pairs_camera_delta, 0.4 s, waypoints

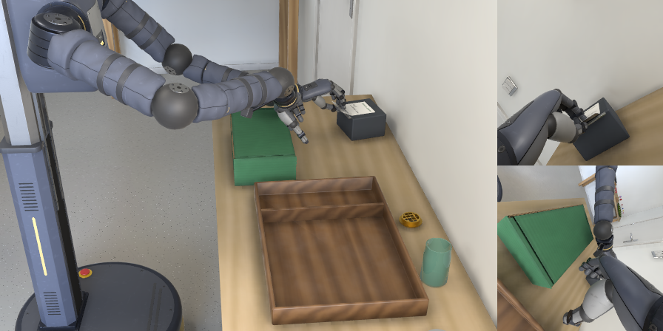R 129 -88 1771, 49 72 48, -25 -41 88, 85, tips 15 -3 124, 21 97 126, 4 97 125, -13 97 121, -28 98 106. L 273 -175 2028, 68 51 53, -68 70 20, 0, tips 15 -41 124, 21 -54 125, 4 -54 125, -13 -53 122, -28 -53 110. Base. Camera 1786, -2 -86 -51

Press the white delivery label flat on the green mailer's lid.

R: position x=-1 y=-1 z=+0 grip=+1 thumb thumb_x=+0 thumb_y=+0 thumb_z=+0 ring ring_x=+0 ring_y=+0 ring_z=+0 little little_x=+0 little_y=-1 little_z=+0 | L: position x=+14 y=-48 z=-24 rotation rx=-0.1 ry=+0.0 rz=-0.2 grip=+1 thumb thumb_x=+1 thumb_y=-8 thumb_z=-2 index index_x=+0 index_y=+4 index_z=-1 middle middle_x=+0 middle_y=+3 middle_z=-1 ring ring_x=+1 ring_y=+3 ring_z=-1 little little_x=+0 little_y=+1 little_z=+0 | base forward=+0 left=+0 turn_left=+0.0
